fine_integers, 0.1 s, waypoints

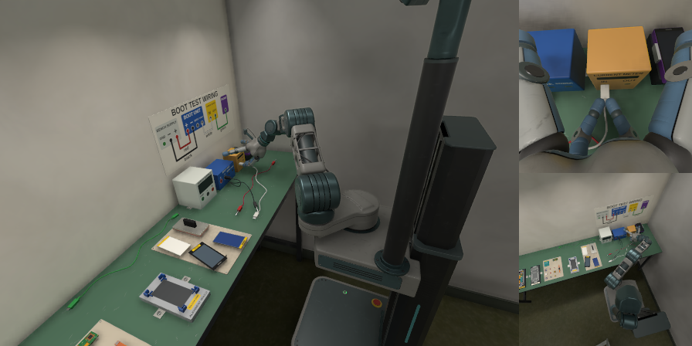R 636 -234 56, 67 5 -74, -51 -69 -51, 120, tips 0 -126 136, 126 0 136, 0 13 158, -14 0 159. Base. Camera 6 752 635, 43 -76 -49, -89 -44 -9
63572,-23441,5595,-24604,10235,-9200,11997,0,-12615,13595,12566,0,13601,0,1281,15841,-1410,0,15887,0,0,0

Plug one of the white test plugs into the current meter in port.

64445,-23217,5581,-24572,10164,-9275,10543,0,-12597,13611,12566,0,13619,0,359,15404,-212,0,15321,27,0,9
